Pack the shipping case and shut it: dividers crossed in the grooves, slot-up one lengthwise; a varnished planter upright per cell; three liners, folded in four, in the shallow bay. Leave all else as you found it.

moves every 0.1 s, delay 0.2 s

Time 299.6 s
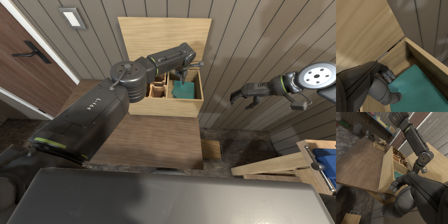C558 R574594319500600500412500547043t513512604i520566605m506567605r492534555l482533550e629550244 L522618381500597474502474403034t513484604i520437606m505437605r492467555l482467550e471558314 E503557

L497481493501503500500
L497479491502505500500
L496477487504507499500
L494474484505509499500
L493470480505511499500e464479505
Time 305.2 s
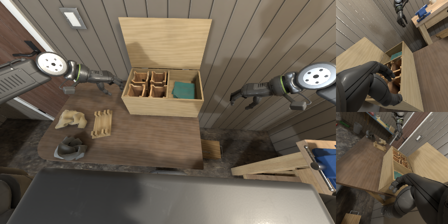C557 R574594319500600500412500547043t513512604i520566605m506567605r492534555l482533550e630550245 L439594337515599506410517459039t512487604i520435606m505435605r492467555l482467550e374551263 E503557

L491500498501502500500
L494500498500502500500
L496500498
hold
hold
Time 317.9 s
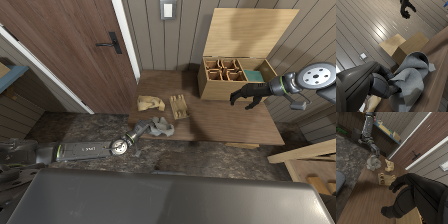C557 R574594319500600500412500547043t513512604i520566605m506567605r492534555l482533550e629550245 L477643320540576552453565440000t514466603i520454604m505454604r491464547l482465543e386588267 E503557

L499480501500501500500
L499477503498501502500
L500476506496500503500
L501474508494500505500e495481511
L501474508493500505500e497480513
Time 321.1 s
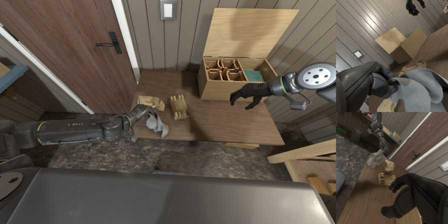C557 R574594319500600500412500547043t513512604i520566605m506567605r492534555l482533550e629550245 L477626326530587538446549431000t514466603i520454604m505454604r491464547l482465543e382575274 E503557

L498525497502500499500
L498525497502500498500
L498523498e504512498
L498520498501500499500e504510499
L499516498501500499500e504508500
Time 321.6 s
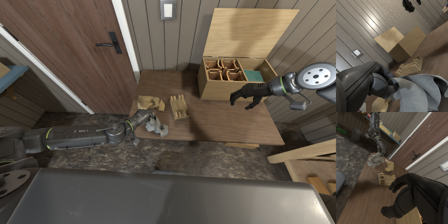C557 R574594319500600500412500547043t513512604i520566605m506567605r492534555l482533550e629550245 L477636325532586540447551432000t514466603i520454604m505454604r491464547l482465543e384581272 E503557

L499513498
L499510498
L499507498
L499503499501500500500
hold
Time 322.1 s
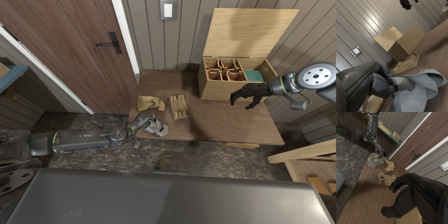C557 R574594319500600500412500547043t513512604i520566605m506567605r492534555l482533550e629550245 L477641325533585541447552433000t514466603i520454604m505454604r491464547l482465543e385583271 E503557

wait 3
Lt500492497i499504499m500503499
Lt500501500i500498500m500497500r500500502l500500501
Lt499510501i500491500m500491501r500503505l500501504
Lt499513502i500489501m500489502r500502507
Lt499512502l500501503
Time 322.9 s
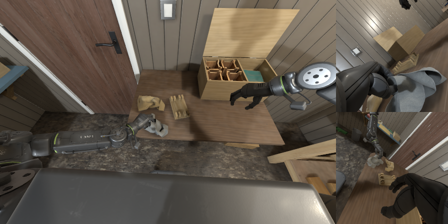C557 R574594319500600500412500547043t513512604i520566605m506567605r492534555l482533550e629550245 L476642325533585541447553433004t513468603i520451604m505451604r492465549l482465544e385583271 E503557

Lm500496501r500500504l500500502
Lm500499500
Lt500501500l500500501
Ll501501502
hold
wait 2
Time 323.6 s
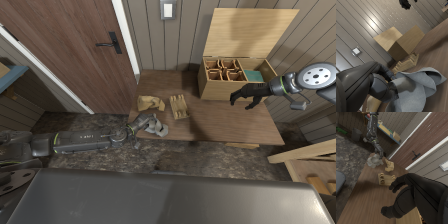C557 R574594319500600500412500547043t513512604i520566605m506567605r492534555l482533550e629550245 L476642325533585541447553433024t512479605i520443606m505443606r492466556l482467550e385583271 E503557

L499498498
L498497498t500499500i500501500m500501500
L497494497
L497493497t500497499i500502499
L496491496t500499500i500501500
L497491496t500499500m500501500
L497493497
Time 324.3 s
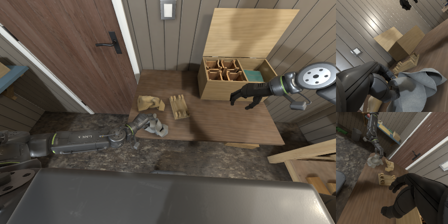C557 R574594319500600500412500547043t513512604i520566605m506567605r492534555l482533550e629550245 L476640324533585541447553433020t513477604i519444605m505444606r492466556l482467550e384582270 E503557

L497494498
hold
hold
hold
hold
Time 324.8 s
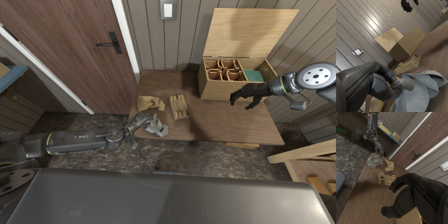C557 R574594319500600500412500547043t513512604i520566605m506567605r492534555l482533550e629550245 L475638323533585541447553433020t513477605i520444606m505444606r492466556l482467550e383580270 E503557

L500499500t500499500i500501500m500501500
L501498501
L501497503t500495499i500504499m500503499r500500499
L501497504t500498500i500503500m500502500r500500499
L501497504t500495499i500503499m500503499
L501497504t500499500i500501500m500501500r500500501
L502499504t500497499i500502499m500502499r500500501
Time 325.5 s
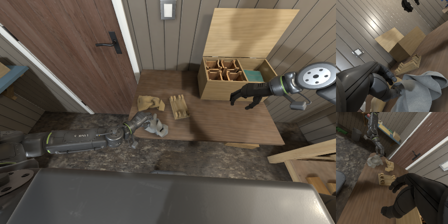C557 R574594319500600500412500547043t513512604i520566605m506567605r492534555l482533550e629550245 L475637325533585541447553433013t513474604i520448605m505447605r492466555l482467550e383580270 E503557

L502501503t500501500i500500501m500500501
L502502502
L501502501t500502501
hold
L500501500m500500499
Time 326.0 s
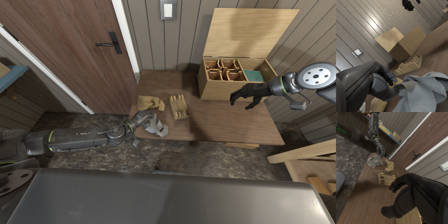C557 R574594319500600500412500547043t513512604i520566605m506567605r492534555l482533550e629550245 L476637326533585541447553433012t513473604i520448606m505448606r492466556l482467550e384581271 E503557

hold
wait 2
Lt500494500i500507500m500504501
hold
Lt500494500i500508499m500505500
Lt500494500i500506499m500506500
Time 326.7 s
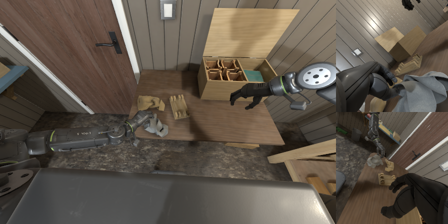C557 R574594319500600500412500547043t513512604i520566605m506567605r492534555l482533550e629550245 L476637327533585541447553433008t513471605i520451606m505450606r492466556l482467550e384581272 E503557

Lt500495500m500506500
Lt500494500i500506499m500506500
Lt500492499m500506499
Lt500492498m500504498
Lt502482495i497508497m499508496r500500498l500500499
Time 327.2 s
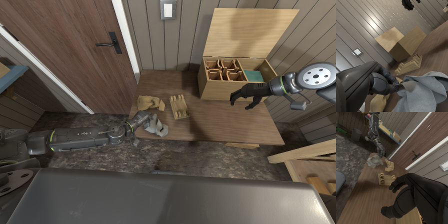C557 R574594319500600500412500547043t513512604i520566605m506567605r492534555l482533550e629550245 L476637327533585541447553433000t512467606i521457606m505457607r492466556l482467550e384581272 E503557

Lt503475491i496510496m499511494l500500498
Lt503474490i495511495m499512494r500500497
Ll501500498
Lr500500498l501500498
Lr500500498
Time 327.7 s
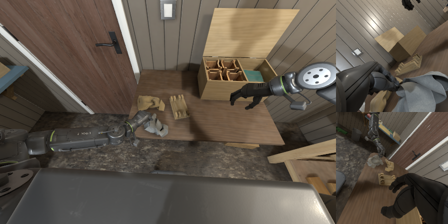C557 R574594319500600500412500547043t513512604i520566605m506567605r492534555l482533550e629550245 L476637327533585541447553433000t510464605i520459605m504459606r492466553l482467548e384581272 E503557

Lr500500498l500500498
Lr500500498l500500498
L499498499r500500498
L499495499r500500498l500500498
L499492499r500499498
L500489499l500499499
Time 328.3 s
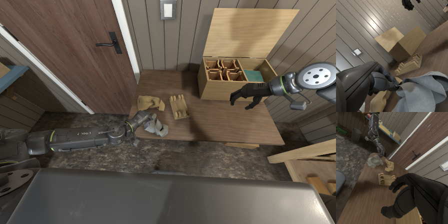C557 R574594319500600500412500547043t513512604i520566605m506567605r492534555l482533550e629550245 L476637326533585541447553433000t510464605i519458605m504459606r492467550l482467545e384581271 E503557

L500485499r500499499l500499499
L500481500
L500478502499499501500r500499499l500499499
L501475503497499502500
L502474505496500503500
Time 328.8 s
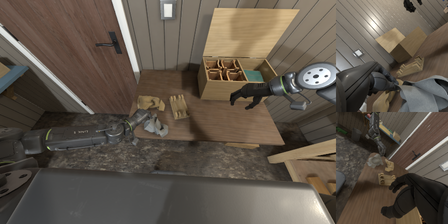C557 R574594319500600500412500547043t513512604i520566605m506567605r492534555l482533550e629550245 L476632327533585541447553433000t510463605i519458606m504458607r492465548l482466543e383578272 E503557

L502474506495500504500r499499499e498479513
L502474506495500504500
L502474506495500504500
L502476506495500504500
L502478505495500504500
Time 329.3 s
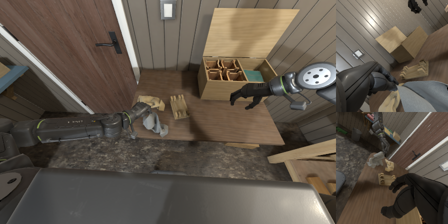C557 R574594319500600500412500547043t513512604i520566605m506567605r492534555l482533550e629550245 L477620329528589535445545429000t510463605i519458606m504458607r491464547l482465543e382570276 E503557

L502482504496500503500
L501486503497500502500
L501489502498500502500
L500492501
hold
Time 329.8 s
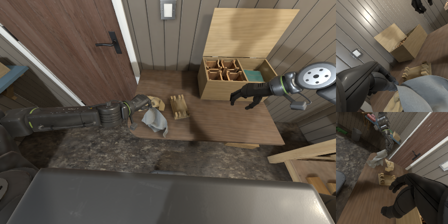C557 R574594319500600500412500547043t513512604i520566605m506567605r492534555l482533550e629550245 L477614331524592531444539427000t510463605i519458606m504458607r491464547l482465543e383565280 E503557

hold
hold
hold
hold
hold
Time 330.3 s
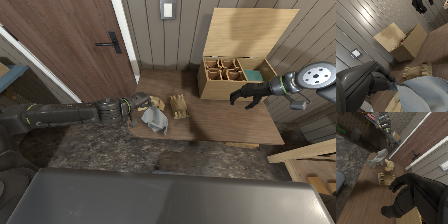C557 R574594319500600500412500547043t513512604i520566605m506567605r492534555l482533550e629550245 L477612331523593530443538427000t510463605i519458606m504458607r491464547l482465543e383564280 E503557

hold
hold
L500498500499500500500
L500496500
L500492500
L500489501
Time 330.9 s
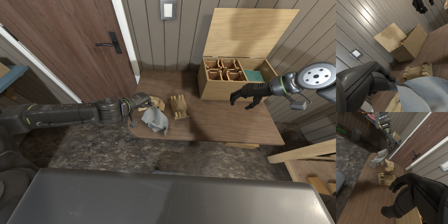C557 R574594319500600500412500547043t513512604i520566605m506567605r492534555l482533550e629550245 L477612332523593529443537427000t510463605i519458606m504458607r491464547l482465543e383564280 E503557

L500484502499500501500
L501481503
L501476503499500501500
L502472504498500501500e501483506
L502468505498500502500e501479507
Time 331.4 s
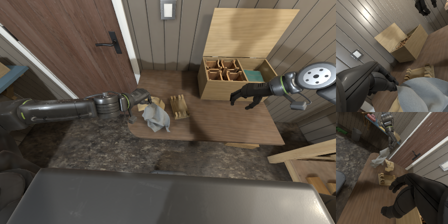C557 R574594319500600500412500547043t513512604i520566605m506567605r492534555l482533550e629550245 L478605333522593528443536426000t510463605i519458606m504458607r491464547l482465543e383560281 E503557

L502464506498500502500e503476508
L502460507498500502500
L503457507497500502500
L503456508497500502500
L504456509497500502500
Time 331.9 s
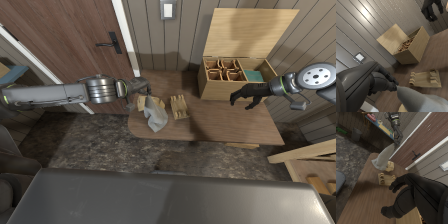C557 R574594319500600500412500547043t513512604i520566605m506567605r492534555l482533550e629550245 L479591336520595525442532425000t510463605i519458606m504458607r491464547l482465543e384551284 E503557

L506457510497500502500
L508457511497500502500
L510458513498500502500e515474514
L511459514498500502500
L513461515498500502500
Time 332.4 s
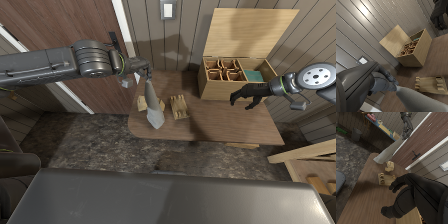C557 R574594319500600500412500547043t513512604i520566605m506567605r492534555l482533550e629550244 L481573340517596521441527424000t510463605i519458606m504458607r491464547l482465543e388542289 E503557

L514464515498500502500
L513468514
L512472513499500501500
L510476511499500501500
L509479509499500501500
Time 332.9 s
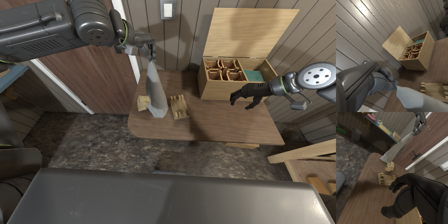C558 R574594319500600500412500547043t513512604i520566605m506567605r492534555l482533550e629550244 L487559347514597518440523423000t510463605i519458606m504458607r491464547l482465543e396533295 E503557

L507483507499500501500
L505487506
L504491504
L502493503500500500500
hold
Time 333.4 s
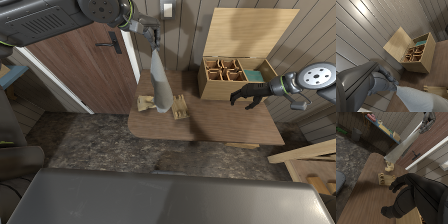C558 R574594319500600500412500547043t513512604i520566605m506567605r492534555l482533550e629550244 L490552350513598516440521423000t510463605i519458606m504458607r491464547l482465543e401529298 E503557

hold
hold
hold
hold
hold
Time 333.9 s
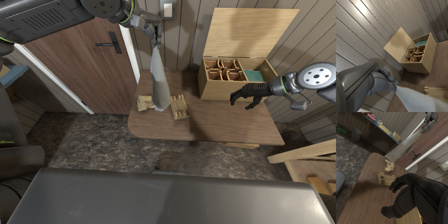C557 R574594319500600500412500547043t513512604i520566605m506567605r492534555l482533550e629550244 L490551351513598516440521423000t510463605i519458606m504458607r491464547l482465543e401529298 E503557

L498500498
hold
hold
hold
hold
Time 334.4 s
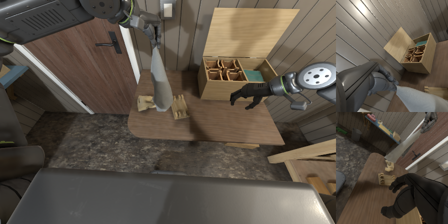C557 R574594319500600500412500547043t513512604i520566605m506567605r492534555l482533550e629550244 L490552351513598516440521423000t510463605i519458606m504458607r491464547l482465543e401529298 E503557

hold
hold
hold
hold
hold
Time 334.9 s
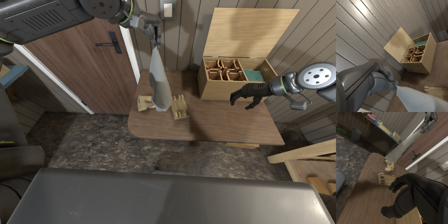C558 R574594319500600500412500547043t513512604i520566605m506567605r492534555l482533550e629550244 L490552351513598516440521423000t510463605i519458606m504458607r491464547l482465543e401529298 E503557

hold
hold
hold
hold
hold
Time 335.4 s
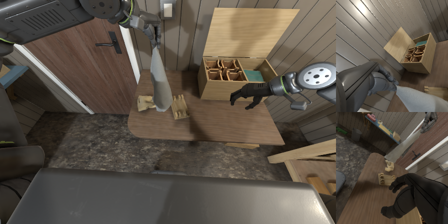C558 R574594319500600500412500547043t513512604i520566605m506567605r492534555l482533550e629550244 L490552351513598516440521423000t510463605i519458606m504458607r491464547l482465543e401529298 E503557

hold
hold
hold
hold
hold
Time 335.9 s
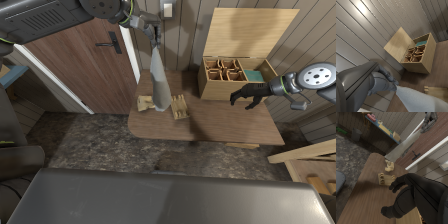C558 R574594319500600500412500547043t513512604i520566605m506567605r492534555l482533550e629550244 L490552351513598516440521423000t510463605i519458606m504458607r491464547l482465543e401529298 E503557

hold
hold
hold
hold
hold
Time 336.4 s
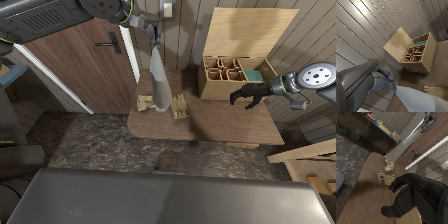C558 R574594319500600500412500547043t513512604i520566605m506567605r492534555l482533550e629550244 L490552351513598516440521423000t510463605i519458606m504458607r491464547l482465543e401529298 E503557

hold
hold
hold
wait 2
B500498500
B500492500
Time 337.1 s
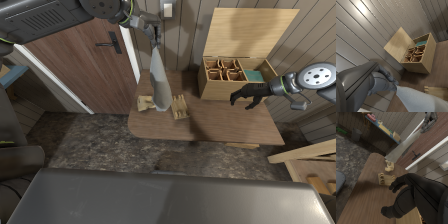C558 R574594319500600500412500547043t513512604i520566605m506567605r492534555l482533550e629550244 L490552351513598516440521423000t510463605i519458606m504458607r491464547l482465543e401529298 E503557

B500483500
B500474500
B500465500
B500457499
B500451499
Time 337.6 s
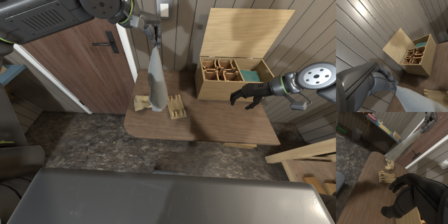C558 R574594319500600500412500547043t513512604i520566605m506567605r492534555l482533550e631550244 L490552350513598516440521423000t510463605i519458606m504458607r491464547l482465543e402529298 E503557

B500445500
B500441500
B499438500
B499437499
B500436499
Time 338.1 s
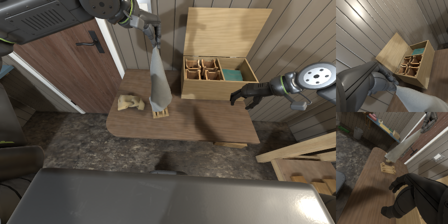C558 R574594319500600500412500547043t513512604i520566605m506567605r492534555l482533550e630550244 L490552350513598516440521423000t510463605i519458606m504458607r491464547l482465543e401529298 E503557

B500438499
B500441500
B500445500
B500450500
B500457500
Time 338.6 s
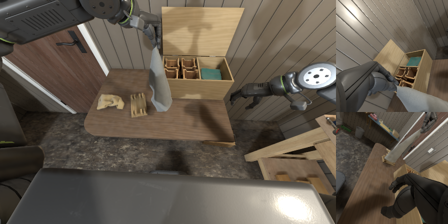C558 R574594319500600500412500547043t513512604i520566605m506567605r492534555l482533550e629550244 L490552351513598516440521423000t510463605i519458606m504458607r491464547l482465543e400529298 E503557

B500465500
B500474499
B500483499
B500492500
hold
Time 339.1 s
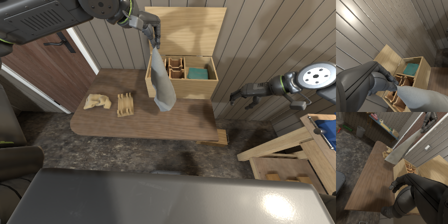C557 R573594319500600500412500547043t513512604i520566605m506567605r492534555l482533550e628550245 L489552351513598516440521423000t510463605i519458606m504458607r491464547l482465543e399529298 E503557

hold
hold
hold
hold
hold
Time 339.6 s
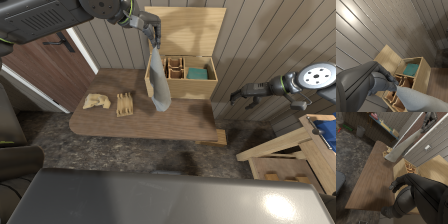C557 R574594319500600500412500547043t513512604i520566605m506567605r492534555l482533550e630550244 L490552351513598516440521423000t510463605i519458606m504458607r491464547l482465543e401529298 E503557

hold
hold
hold
hold
hold
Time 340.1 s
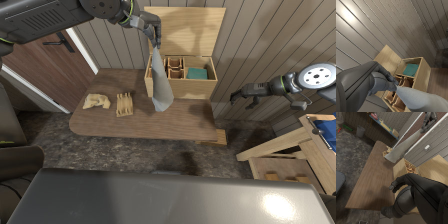C558 R574594319500600500412500547043t513512604i520566605m506567605r492534555l482533550e629550244 L490552351513598516440521423000t510463605i519458606m504458607r491464547l482465543e401529298 E503557

hold
hold
hold
hold
hold
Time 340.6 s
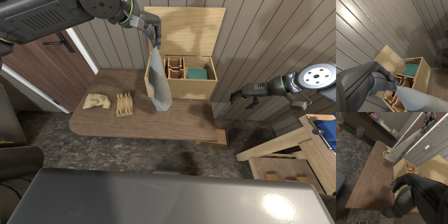C558 R574594319500600500412500547043t513512604i520566605m506567605r492534555l482533550e629550244 L490552351513598516440521423000t510463605i519458606m504458607r491464547l482465543e401529298 E503557

hold
hold
hold
hold
hold
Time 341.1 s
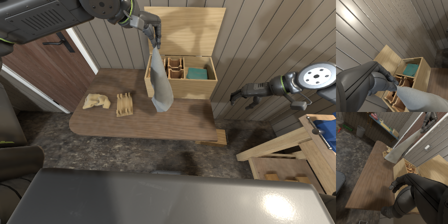C558 R574594319500600500412500547043t513512604i520566605m506567605r492534555l482533550e629550244 L490552351513598516440521423000t510463605i519458606m504458607r491464547l482465543e401529298 E503557

hold
hold
hold
hold
hold
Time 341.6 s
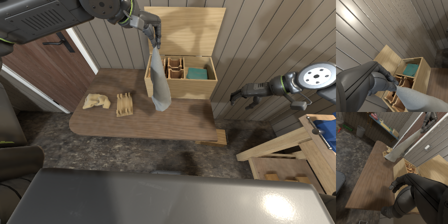C558 R574594319500600500412500547043t513512604i520566605m506567605r492534555l482533550e629550244 L490552351513598516440521423000t510463605i519458606m504458607r491464547l482465543e401529298 E503557

hold
hold
hold
hold
hold
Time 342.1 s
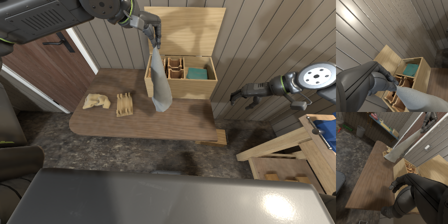C558 R574594319500600500412500547043t513512604i520566605m506567605r492534555l482533550e629550244 L490552351513598516440521423000t510463605i519458606m504458607r491464547l482465543e401529298 E503557

hold
hold
hold
hold
hold
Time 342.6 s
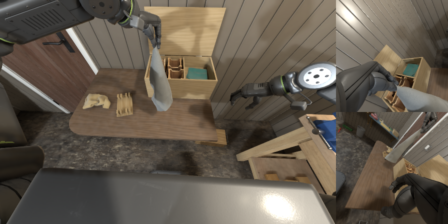C558 R574594319500600500412500547043t513512604i520566605m506567605r492534555l482533550e629550244 L490552351513598516440521423000t510463605i519458606m504458607r491464547l482465543e401529298 E503557

hold
hold
hold
hold
hold
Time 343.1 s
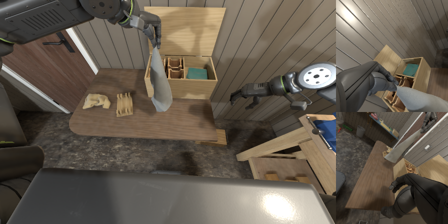C558 R574594319500600500412500547043t513512604i520566605m506567605r492534555l482533550e629550244 L490552351513598516440521423000t510463605i519458606m504458607r491464547l482465543e401529298 E503557

hold
hold
hold
hold
hold
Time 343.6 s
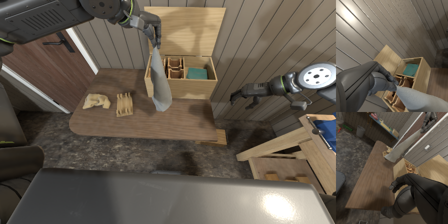C558 R574594319500600500412500547043t513512604i520566605m506567605r492534555l482533550e629550244 L490552351513598516440521423000t510463605i519458606m504458607r491464547l482465543e401529298 E503557

hold
hold
hold
L499499499500501500500
hold
R498500499500501500500
